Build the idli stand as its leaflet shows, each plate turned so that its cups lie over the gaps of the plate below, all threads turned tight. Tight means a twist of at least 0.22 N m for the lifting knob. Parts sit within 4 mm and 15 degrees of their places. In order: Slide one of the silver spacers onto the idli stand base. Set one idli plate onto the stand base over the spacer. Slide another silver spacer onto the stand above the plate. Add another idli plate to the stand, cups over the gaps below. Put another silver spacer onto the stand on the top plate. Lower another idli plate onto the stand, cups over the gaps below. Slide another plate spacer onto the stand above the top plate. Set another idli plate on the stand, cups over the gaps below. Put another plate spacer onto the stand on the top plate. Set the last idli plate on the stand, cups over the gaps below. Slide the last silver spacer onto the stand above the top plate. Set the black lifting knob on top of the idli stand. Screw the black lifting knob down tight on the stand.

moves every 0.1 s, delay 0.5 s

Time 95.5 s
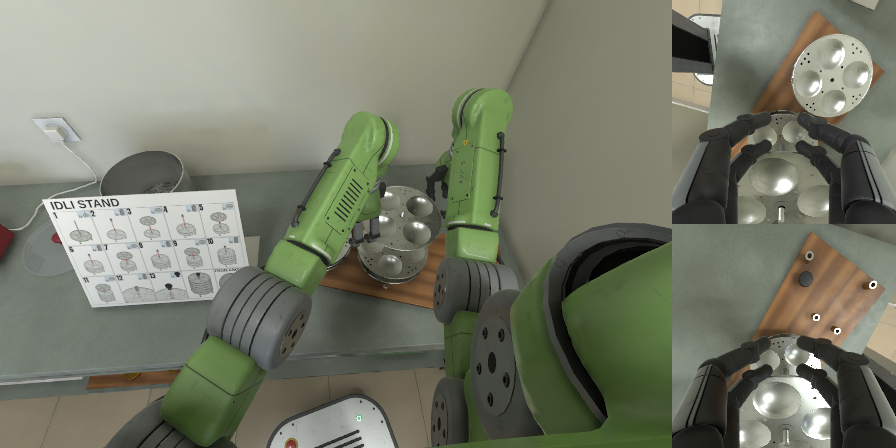C556 R566651364503600502535500406028t518478647i518522646m482522646r482478647e551610290 L513651345496600499465500594027t518522646i518478646m482478647r482522646e480596277

R497529498r500503499 L501528499
R497520498 L501519499
R497513497 L501512499r500498499
R498506498
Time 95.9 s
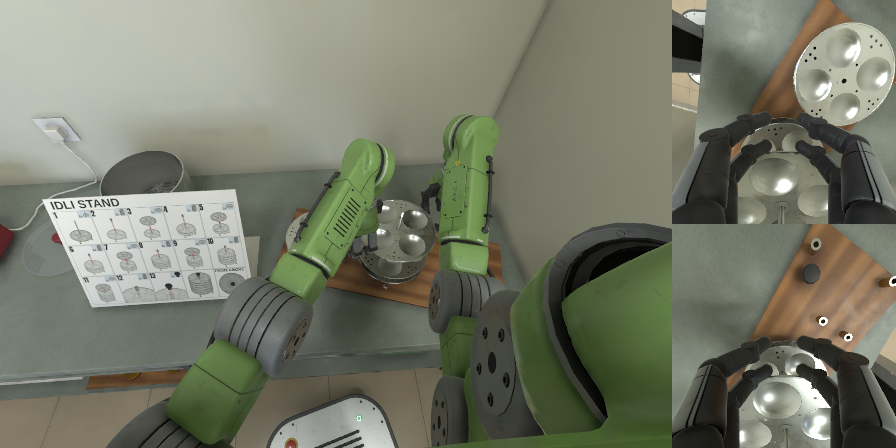C556 R566666364503600501535500406028t518478647i518522646m482522646r482478647e551619289 L513666345496600498465500594027t518522646i518478646m482478646r482522647e480604277

R498502498 L501500499
R497500498500500500500
Rm500497500
Rr500502499
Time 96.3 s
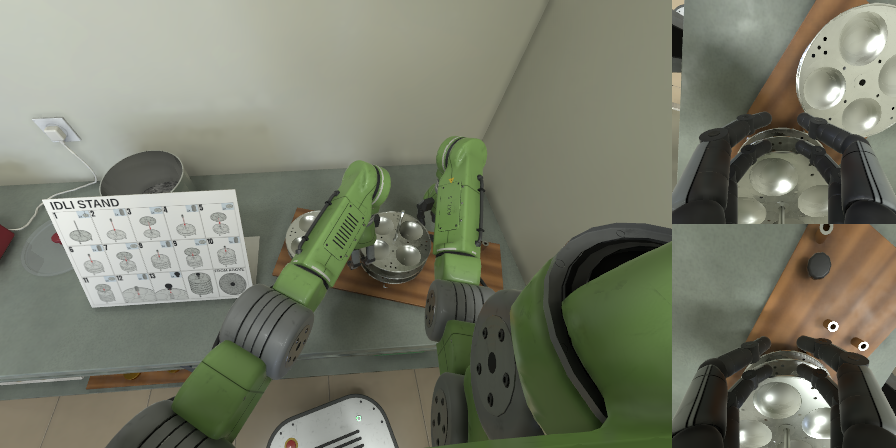C556 R566676364503600501535500406028t518478647i518522646m482522646r482478646e551624288 L513676345496600498465500594027t518522646i518478646m482478646r482522647e480608277

R498499498t500497500i500503500m500501500r500499499 L500497499t500503500i500497500m500500499r500500499
R503499500t500492500i500508500m500507500r500493499 L495496497
R508496501m500508499r500492499 L490493495m500499499r500501499
R509484501500501500500m500507500r500492500 L488483495500498500500m500499500
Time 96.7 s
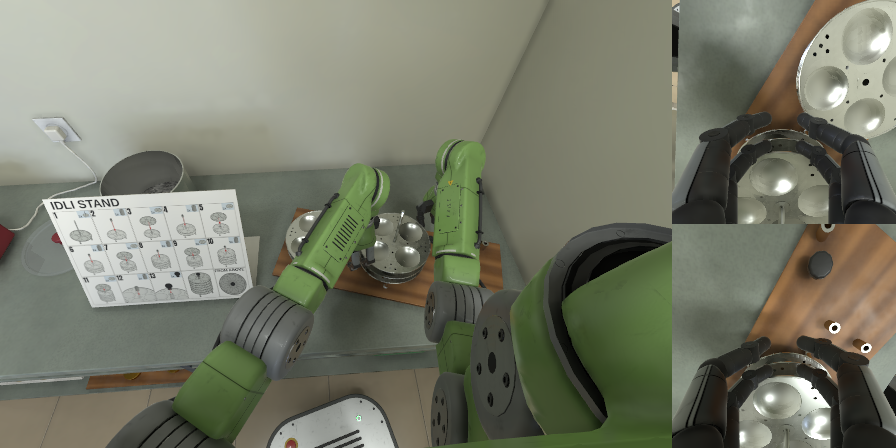C556 R566676364503600502535500406028t518478647i518522646m482522647r482478646e550624288 L513677345496600499465500594027t518522646i518478646m482478646r482522647e480609277

R508474498500503501500r500496501 L487474495500496500500m500498501r500502501
R507479492501509503500m500501500r500499501 L481480495500490500500m500498501
R508492487501515505500 L474494494500484500500
R508502485501518506500 L470503493499480500500
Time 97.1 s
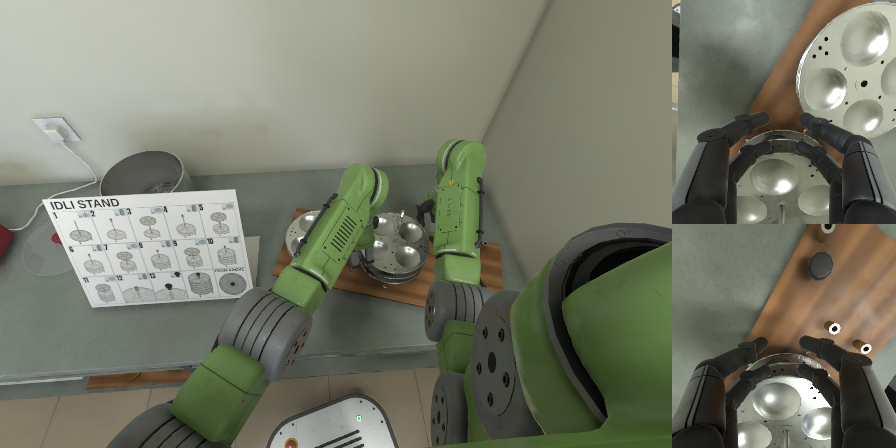C556 R567676365503600501535500406041t518472647i518528646m482527647r482473645e551624288 L511675344497600499465500594033t518525646i518476646m482478646r482522646e478609275

R508505485501518507500 L470504494499480500500
R508506484501518507500 L470505494499480501500
R508506483500519507500 L470505494500480501500
R508506483500519507500 L470506493500481500500
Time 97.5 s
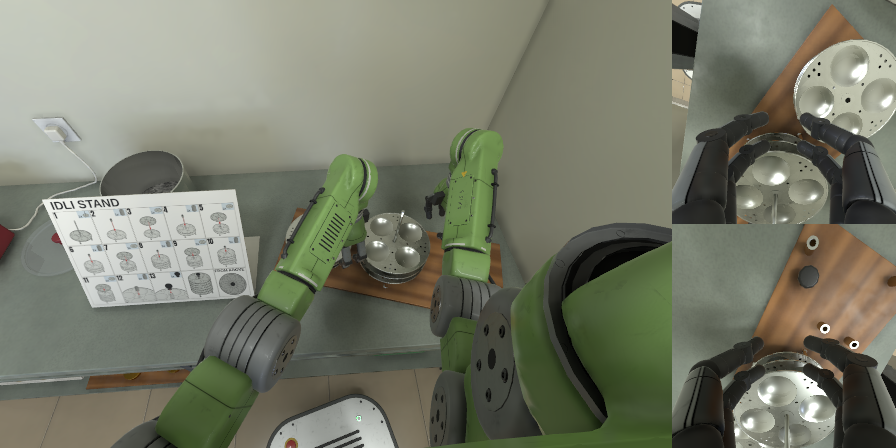C556 R571669363499600502523502403044t518470647i518530646m482530647r482469646e553622288 L504669342497600499453500588033t518525646i518475646m482476646r482524647e474610272

R508505484501518507500 L471505493500481500500
R508505484501518506500 L472505494500481500500
R508506484501518506500 L473504495500482501500
R508506484501518506500 L478503495500486500500
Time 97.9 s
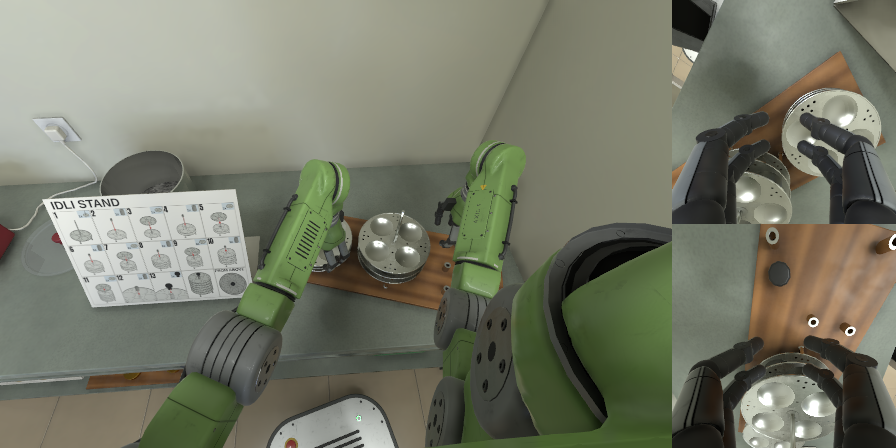C556 R574671358491600504500505400044t518470647i518530646m482530646r482470646e554624284 L494670340498600498432500573033t518525646i518475646m482476646r482524647e469613270

R508506484501518507500 L485502496500490500500
R508508484500518507500 L492501497
R507511485500517506500 L497500499500498501500
R505516490501511504500
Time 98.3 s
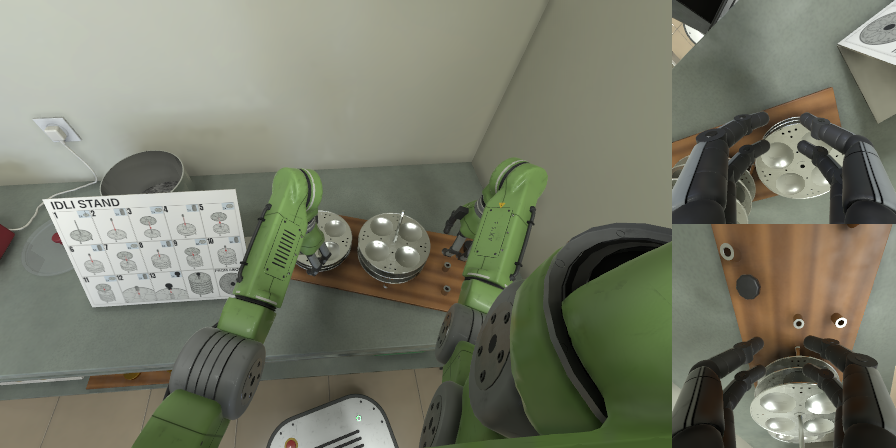C556 R577674352484598509474504404044t518470647i518530646m482530646r482470646e555628278 L482673338499600498415500552033t518525646i518475646m482476646r482524647e464617266

R502520494501505502500
R500514497500502500500
hold
R499499499
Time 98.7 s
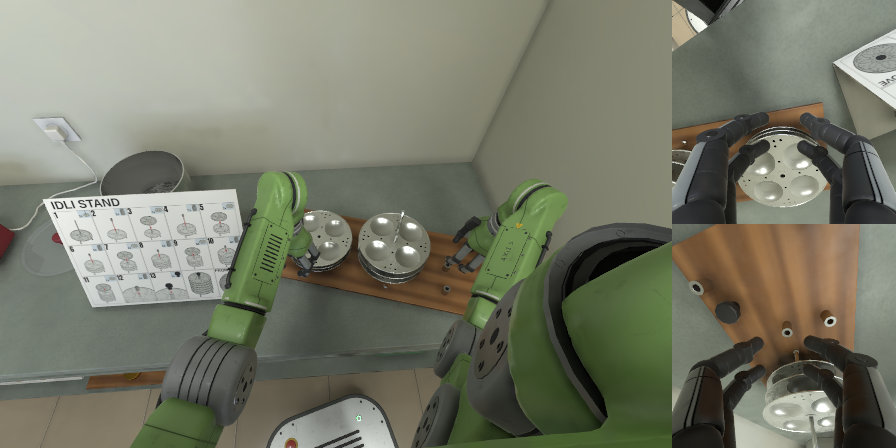C556 R581678345477596515447501415044t518470647i518530646m482530646r482470646e555632271 L477674337499600497409500541033t518525646i518475646m482476646r482524647e461619264

hold
hold
hold
hold
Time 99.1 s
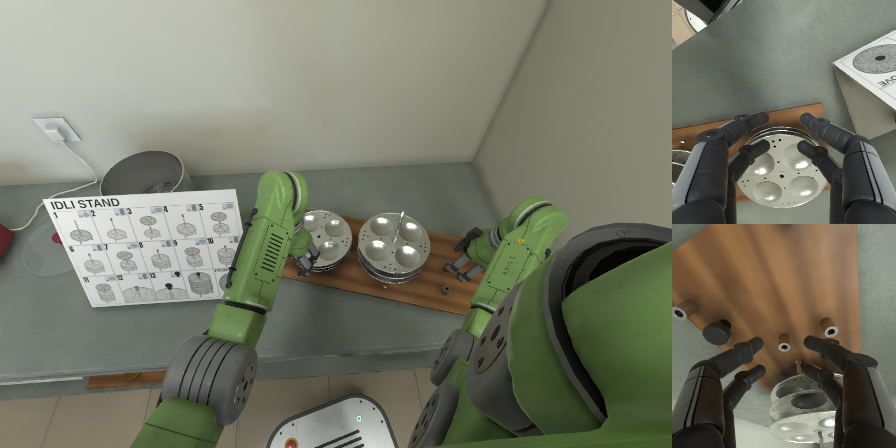C556 R581683344476596517443500418044t518470647i518530646m482530646r482470646e554634270 L477674337498600497409500541033t518525646i518475646m482476646r482524647e461619264

R499507499t500505500i500495500m500495500r500505500
R499515499
R499520498t500505500
R500519499t500501500
R500517499t500505498i500493498m500493498r500507498
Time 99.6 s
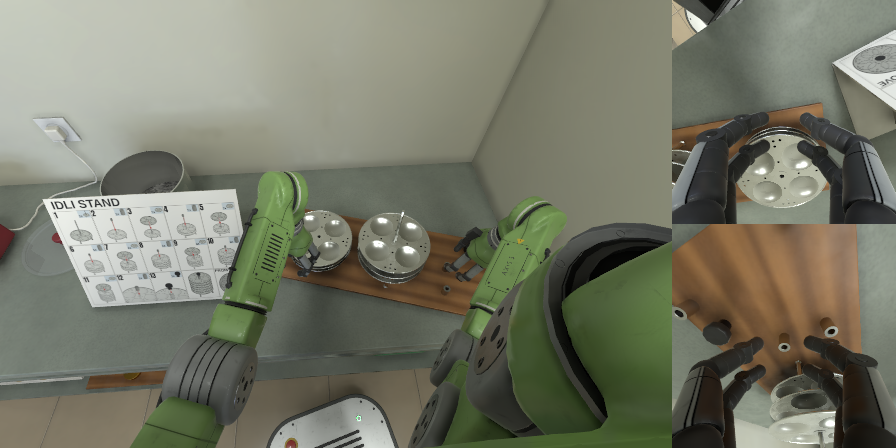C556 R581683344476596517443500418044t518470647i518530646m482530646r482470646e554634270 L477674338498600497409499541033t518525646i518475646m482476646r482524647e461619264

R500513499t500501500i500499500m500499500r500501500
R499507498t500505499i500493499m500493499r500507499
Rt500498501i500501501m500502501r500499501
hold
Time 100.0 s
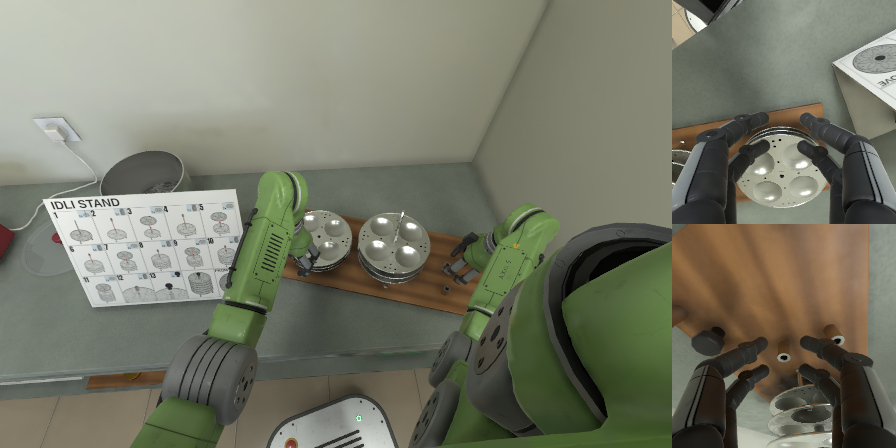C556 R581691344476596517443500418034t518476647i518525646m482525646r482474646e554636269 L477674337498600497409500541033t518525646i518475646m482476646r482524647e461619264

R500499499i500503501
Rt500502500i500498500m500498500r500502500
Rt500505500i500496500m500496500r500504500
Rm500496500
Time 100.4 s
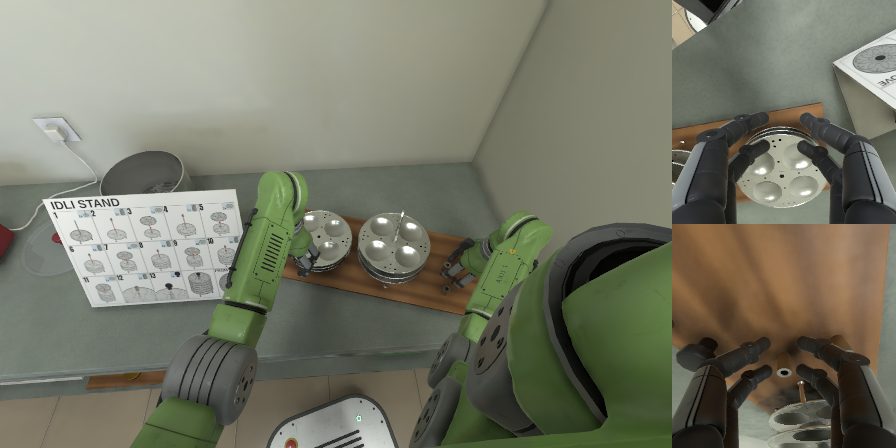C556 R581695344476596517443500418026t518479646i518521646m482521646r482479646e554637269 L477674337498600497409500541033t518525646i518475646m482476646r482524647e461619264

Rt500504500i500496500m500496500r500504500
Rt500505500i500496500m500496500r500504500
Ri500496500m500496500r500504500
Rt500501500i500499500m500499500r500501500
Rt500504499i500493498m500493498r500507498
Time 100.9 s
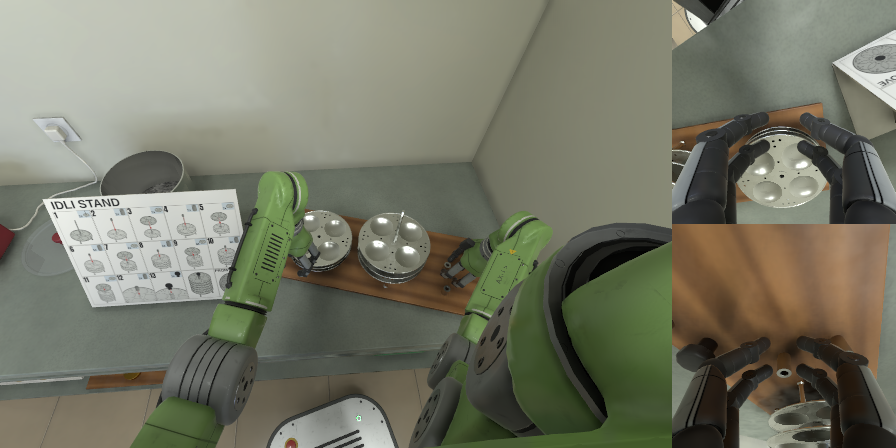C556 R581695344476596517443500418024t518480646i518520646m482520646r482480646e554637269 L477674337498600497409500541033t518525646i518475646m482476646r482524647e461619264

Rt500501500i500499500m500499500r500501500
Rt500504498i500494498m500494498r500506498
Rt500507497i500490496m500488495r500512495
Rt500509496i500487494m500484493r500515493
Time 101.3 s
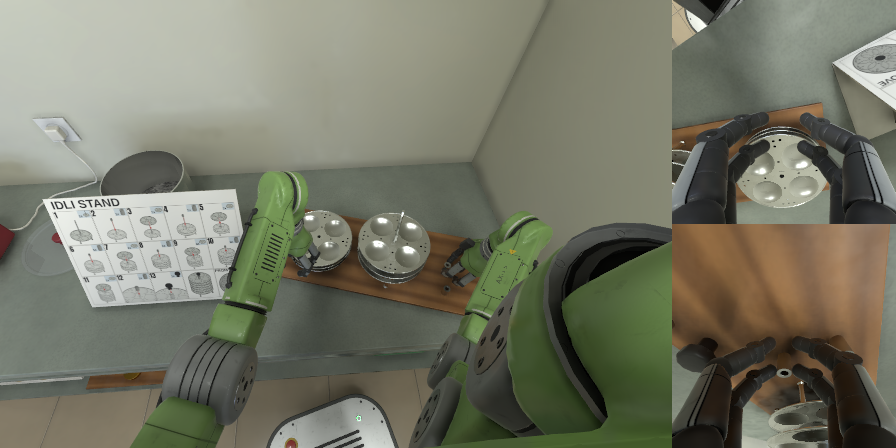C556 R581695344476596517443500418015t518485646i518516646m482517646r482484646e554637269 L477674337498600497409500541033t518525646i518475646m482476646r482524647e461619264

Rm500485494r500515494
R499497499t500494503i500508504m500500501r500500501
R499487499
R498474499i500508504r500500502
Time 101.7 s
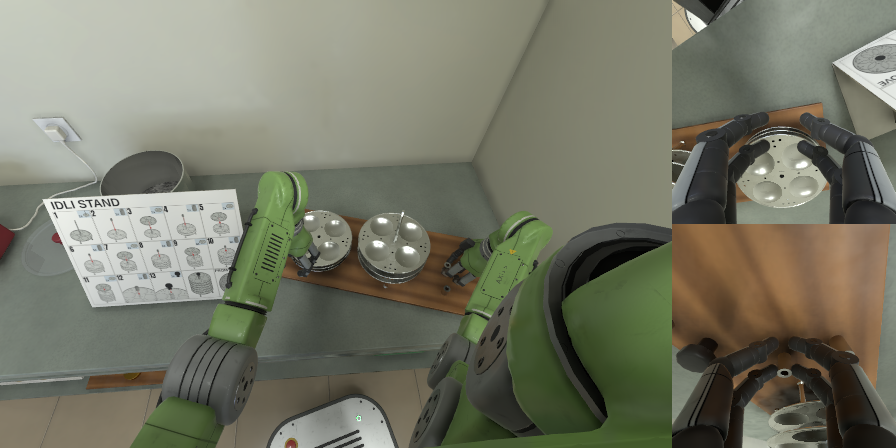C556 R581695344476596517443500418004t518490644i518509644m482514646r482486646e554637269 L477674337498600497409500541033t518525646i518475646m482476646r482524647e461619264

R491461500500502500500m500498501r500501501
R484454501500504501500
R475452503500507501500m500498500r500502499
R470454505500508501500
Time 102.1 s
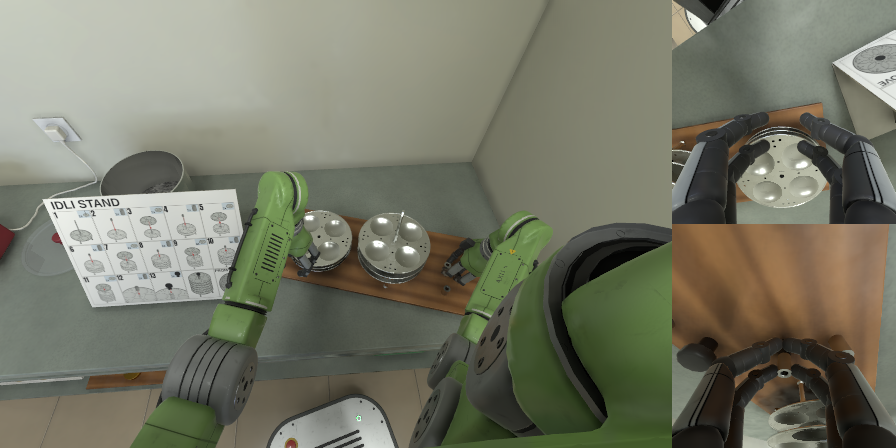C556 R581693344476596517443500418006t518488646i518510645m482515647r482485647e553637269 L477674337498600497409500541033t518525646i518475646m482476646r482524647e461619264

R466455505500509500500m500498499r500503499
R466455505499509500500m500497499r500503499
R466455505499509501500
R466455505500509501500m500497498
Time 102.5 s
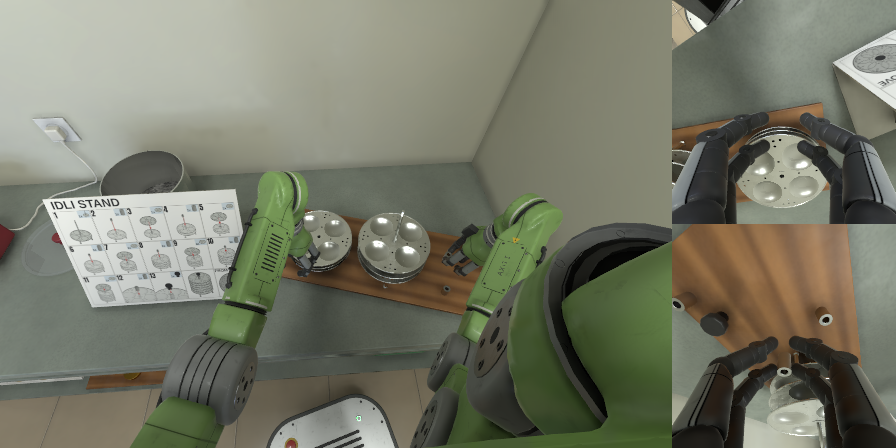C556 R576676345477596519438501421011t518487646i518514647m482515648r482484648e552633268 L477674337498600497409499541033t518525646i518475646m482476646r482524647e461619264

R466456505500509501500e496478504 Le500501500
R466456505500509501500m500497498r500504498
R467456504500509501500
R469462504500508501500
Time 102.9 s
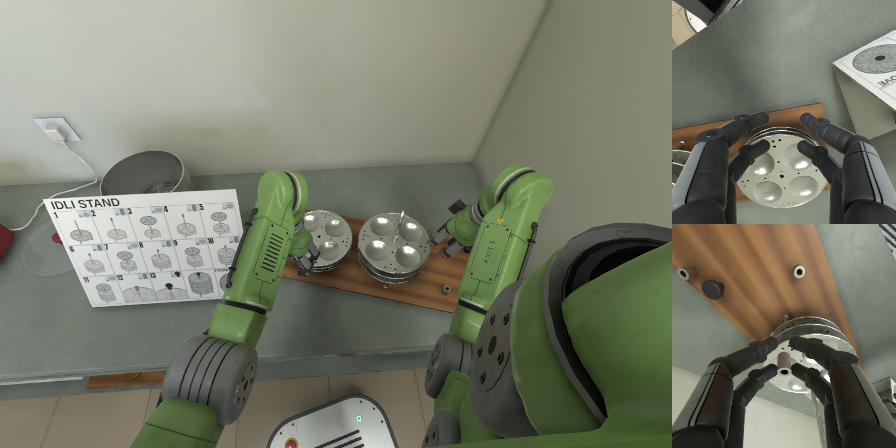C556 R564660347480596521430501429011t518487646i518514647m482515648r482485647e550630267 L477674338498600497409500541033t518525646i518475646m482476646r482524647e461619264

R477480503500506501500m500496499
R486499501500504501500e497497499 Le500501500
R494506500
hold
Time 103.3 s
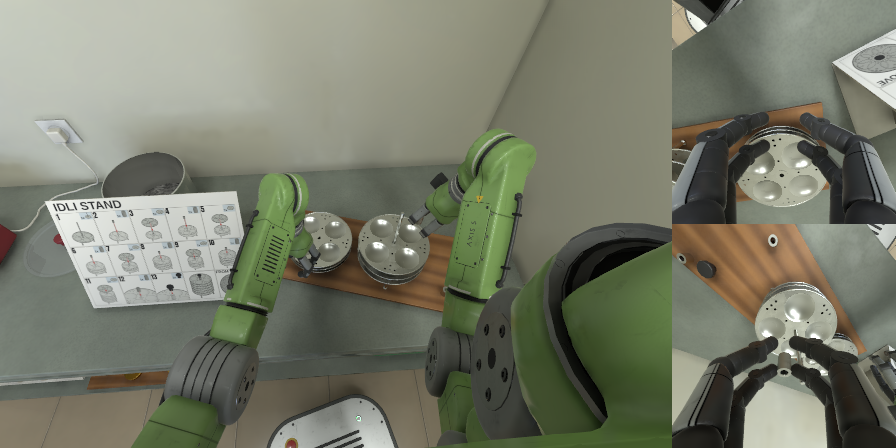C556 R551644349483596523421501439011t518487646i518514647m482515647r482485647e548624269 L477675338498600497409499541033t518525646i518475646m482476646r482524647e461620264

Rr500504499
Rm500495499
hold
hold
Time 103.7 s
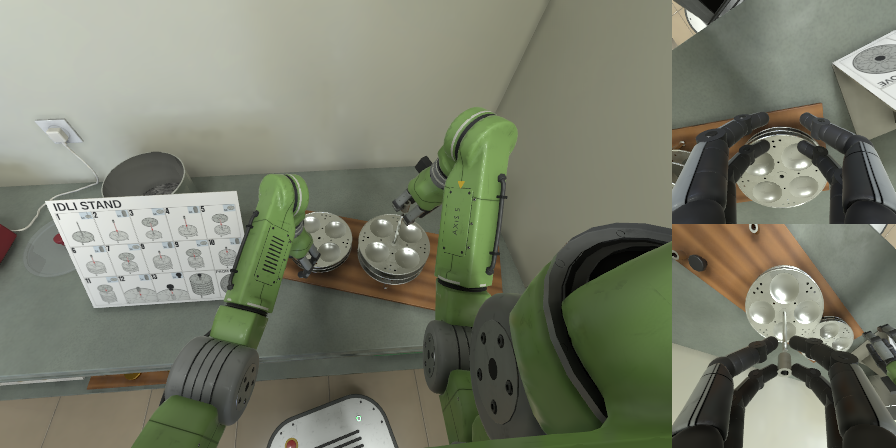C556 R543638350484596524416500446011t518487646i518514647m482515647r482485647e547620271 L477676337498600497409500541033t518525646i518475646m482476646r482524647e461621264

Rm500495498
Rr500505498
hold
hold
R499503498
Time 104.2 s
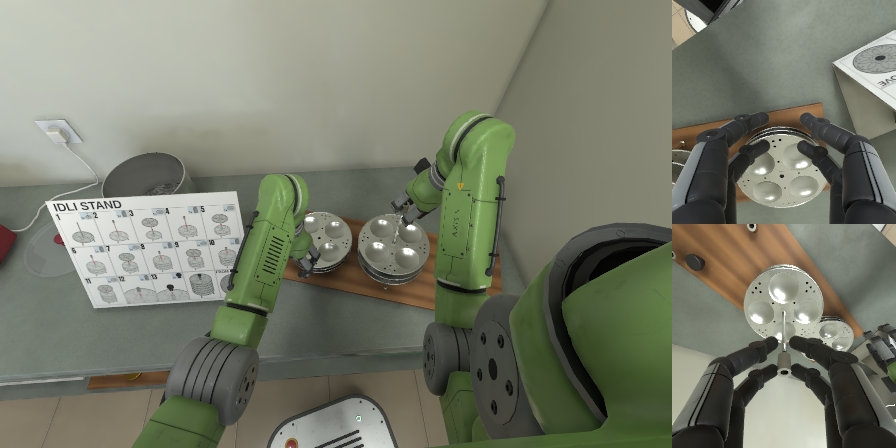C556 R543638351484596525416500446011t518487646i518514647m482515647r482485647e547620270 L477676338498600497409500541033t518525646i518475646m482476646r482524647e461621264

R499506499r500505498
R499507499
R499505499r500506498
Rm500495498
